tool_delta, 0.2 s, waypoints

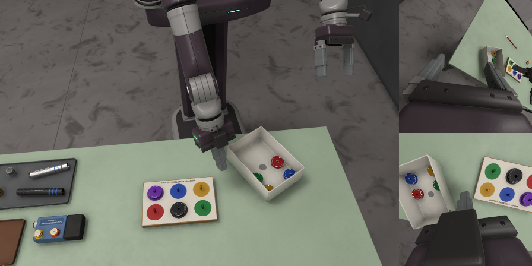R 24 731 450, 19 91 -37, -89 0 -45, 0. L 350 621 673, 5 69 -72, -88 -32 -36, 94. Camera 1669, -4 79 61, 100 5 0

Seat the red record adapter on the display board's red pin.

R512447503504501494501 L500500500500500500500
